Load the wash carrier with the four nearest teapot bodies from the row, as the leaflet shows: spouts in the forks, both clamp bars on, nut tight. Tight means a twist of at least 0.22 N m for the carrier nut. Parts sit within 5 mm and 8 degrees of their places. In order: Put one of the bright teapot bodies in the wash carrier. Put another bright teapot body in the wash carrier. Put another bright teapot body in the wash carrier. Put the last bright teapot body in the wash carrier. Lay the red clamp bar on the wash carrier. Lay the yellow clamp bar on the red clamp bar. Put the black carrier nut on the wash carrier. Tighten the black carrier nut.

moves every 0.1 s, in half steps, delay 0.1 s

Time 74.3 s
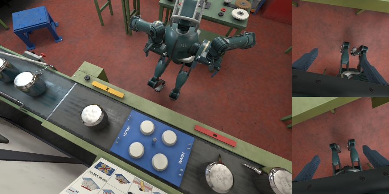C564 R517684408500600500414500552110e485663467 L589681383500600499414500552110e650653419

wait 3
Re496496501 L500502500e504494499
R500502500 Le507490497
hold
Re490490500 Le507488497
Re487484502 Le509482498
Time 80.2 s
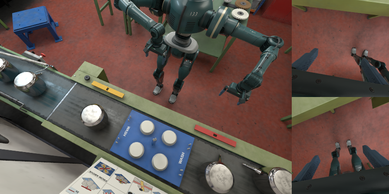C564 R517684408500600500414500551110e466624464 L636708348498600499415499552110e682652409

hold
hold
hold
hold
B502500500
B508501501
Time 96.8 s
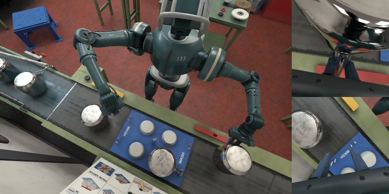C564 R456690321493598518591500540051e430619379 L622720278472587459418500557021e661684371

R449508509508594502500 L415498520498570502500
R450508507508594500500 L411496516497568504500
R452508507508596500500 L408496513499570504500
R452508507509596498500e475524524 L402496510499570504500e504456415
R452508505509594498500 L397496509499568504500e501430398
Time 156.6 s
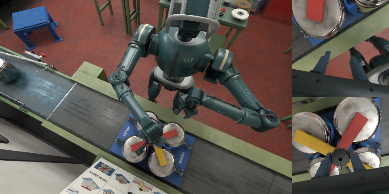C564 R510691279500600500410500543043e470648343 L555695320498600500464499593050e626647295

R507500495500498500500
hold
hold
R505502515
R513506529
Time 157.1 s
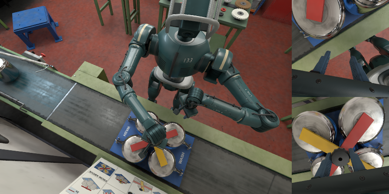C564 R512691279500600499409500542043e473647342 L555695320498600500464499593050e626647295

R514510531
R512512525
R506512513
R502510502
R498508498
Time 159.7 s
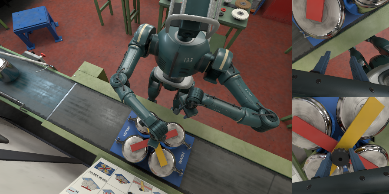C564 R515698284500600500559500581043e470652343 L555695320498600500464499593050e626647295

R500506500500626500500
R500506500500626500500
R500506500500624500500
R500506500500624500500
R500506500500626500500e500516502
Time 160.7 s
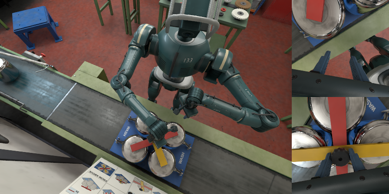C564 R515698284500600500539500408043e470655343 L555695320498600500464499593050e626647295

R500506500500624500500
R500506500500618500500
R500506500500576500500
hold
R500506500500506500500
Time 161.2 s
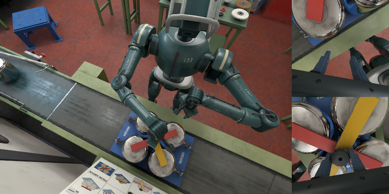C564 R515698283500600500444500417043e470656343 L555695320498600500464499593050e626647295

hold
R500506500500500500510
R500506500500498500500
R500506500500488500500
R498500500500448500500
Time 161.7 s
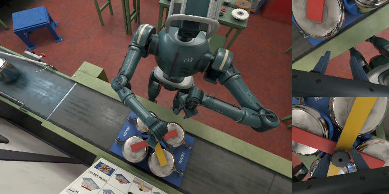C564 R515699283500600500446500416053e470657343 L555695320498600500464499593050e626647295

R500498502500406500500
R500498500500384500500
R500500500500378500500
R500498500498378500500
R500498500498378500500
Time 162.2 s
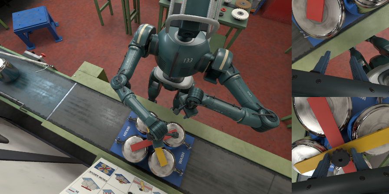C564 R515699284500600500539500408053e470655343 L555695320498600500464499593050e626647295

R500498500500378500500
R500500500500376500500
R500500500500376500500
R500500500500378500500
R500498498500378500500
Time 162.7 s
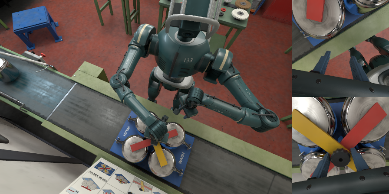C564 R515699284500600500600500494053e469653343 L555695320498600500464499593050e626647295

R500498498500378500500
R500498500500376500500
R500500502500378500500
R500500500498378500500
R500500500498378500500
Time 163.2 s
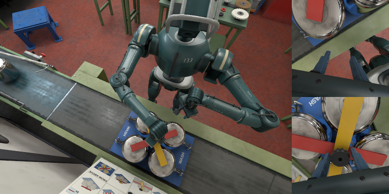C564 R515699284500600500551500586053e469652343 L555695320498600500464499593050e626647295

R500498500500376500500e500506502
R500498500500376500500
R500500500500378500500
R500500500500378500500
R500498500500376500500
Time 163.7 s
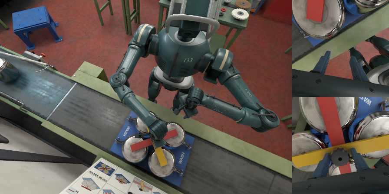C564 R515698284500600499446501584053e469652343 L555695320498600500464499593050e626647295

R500498500500378500500
R500498500500378500500
R500498500500378500500
R500500500500378502500
R500500500500386502484
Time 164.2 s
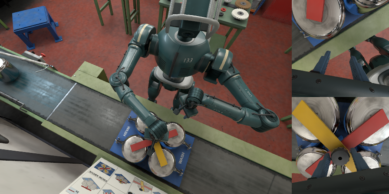C564 R515698284500600500400500490053e469650343 L555695320498600500464499593050e626647295

R500500500500424500500
R500500500500474500500
R500500500500542500500
R500500500500594500500
R500500500500620500492
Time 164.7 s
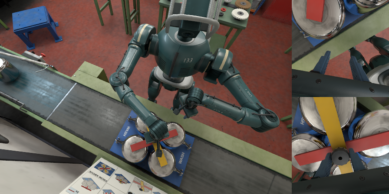C564 R515698284500600500401500489043e469650343 L555695320498600500464499593050e626647295

R500500500500624500500
R500500500500624500500
R500500500500624500500
R500500500500624500500
R498500500500624500500e498510500
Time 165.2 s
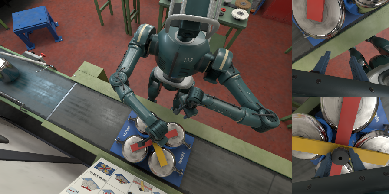C564 R515698284500600500446500584043e469650343 L555695320498600500464499593050e626647295

R498500500500624500500 Le502494500
R498500500500624500500
R498500500500624500500
R498500500500624500500
R498500500500624500500
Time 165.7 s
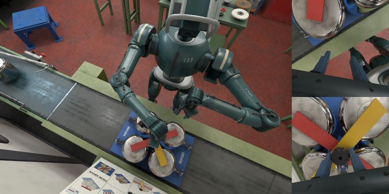C564 R515698283500600500551500586043e469652343 L555695320498600500464499593050e626646295

R498500502500624500500
R500500502500624500500e500508500
R500500502500624500500
R500500502500624500500
R500500502500624500500
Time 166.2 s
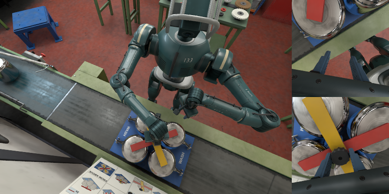C564 R515698283500600500600500491043e470653343 L555695320498600500464499593050e626646295

R500500502500624500500
R500500502500624500500
R500500502500622500500
R500500502500622500500e502516500
R500500502500624500500
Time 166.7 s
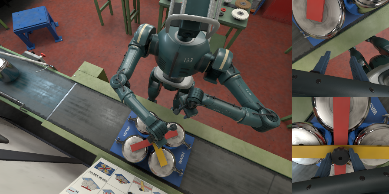C564 R515698283500600500537500407043e470655343 L555695320498600500464499593050e626646295

R500500500500624500500
R502500500500624500500
R500500500500616500500
R500500500500576500500
R500500500500530500500
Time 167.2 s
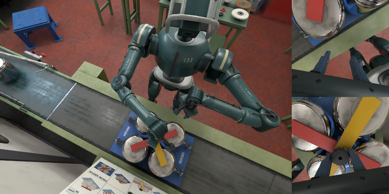C564 R515698284500600500443500418043e470657343 L555695320498600500464499593050e626646295

hold
hold
R500500500500498500510
R500500500500488500500
R500500500500448500500
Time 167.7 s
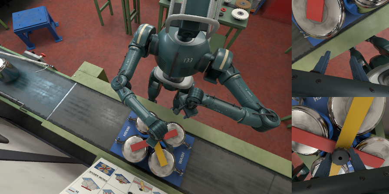C564 R515698284500600500442500418049e470657343 L555695320498600500464499593050e626646295

R500500500500404500500
R500500500500382500500
R500500500500378500500
R500500500500378500500
R500500500500376500500
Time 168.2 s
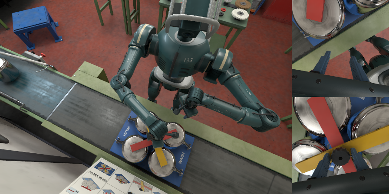C564 R515698284500600500538500407053e470655343 L555695320498600500464499593050e626646295

R500500500500376500500
R500500500500378500500
R500500500500376500500
R500500500500376500500
R500500500500376500500
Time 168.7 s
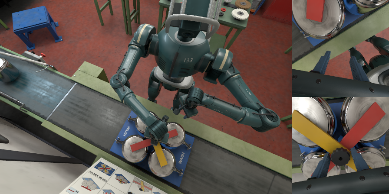C564 R515698284500600500598500482053e470653343 L555695320498600500464499593050e626646295

R500500500500378500500
R500500500500378500500
R500500500500376500500
R500500500500376500500
R500500500500376500500
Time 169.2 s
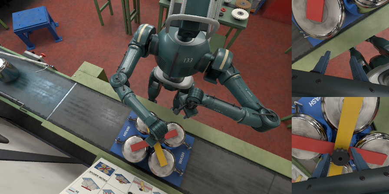C564 R515698284500600500551500586053e469651343 L555695320498600500464499593050e626646295

R500500500500378500500
R500500500500378500500
R500500500500378500500
R500500500500376500500
R500500500500376500500
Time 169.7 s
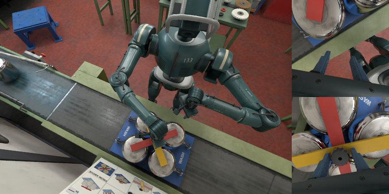C564 R515698284500600499447500585053e469650343 L555695320498600500464499593050e626646295

R500500500500376500500
R500500500500378500500
R500500500500378500500
R500500500500378500500
R500500500500384500484
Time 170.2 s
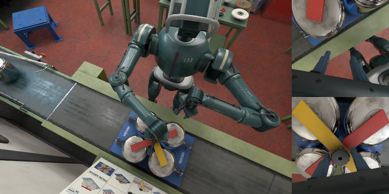C564 R515698284500600499400500501053e469650343 L555695320498600500464499593050e626646295

R500500500500424500500
R500500500500476500500
R500500500500542500500
R500500500500594500500e504508499 Le500498500
R500500500502618500492
